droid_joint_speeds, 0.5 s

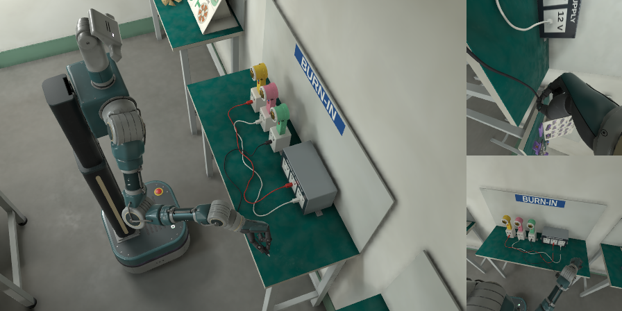R joints -13 22 47 109 20 -55 -55, 359 -614 876, 6 -75 -66, 100 7 0, 0, tips 17 36 124, 18 58 126, 7 45 63, -10 43 56, -22 41 51. Torso joints 711. Base. Camera 21 -1095 2396, 22 49 -84, 91 -42 0

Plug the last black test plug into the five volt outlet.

[-0.27, 0.18, -0.16, 0.38, 0.43, -0.16, -0.26, 1.00, 0.004, 0.001, -0.001, 0.000, 0.002, 0.002, 0.000, 0.000, 0.000, 0.000, 0.000, 0.000, 0.000, 0.000, 0.000, 0.000, 0.000, 0.000, 0.000]
